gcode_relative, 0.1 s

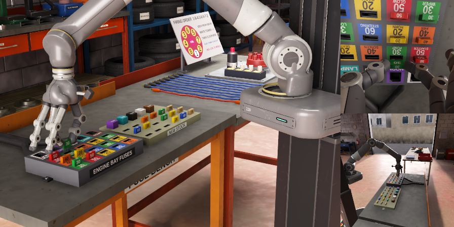R 580 -352 62, 5 5 -100, 92 37 7, 25, tips 0 -25 175, 30 98 175, 0 23 178, -30 99 175. Base. Camera 1146 989 563, -55 -78 -29, -82 58 -2

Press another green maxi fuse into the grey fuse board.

G91 G1 X-0.5 Y0.9 Z-0.6 A0.0 B0.0 C0.0 S10.4
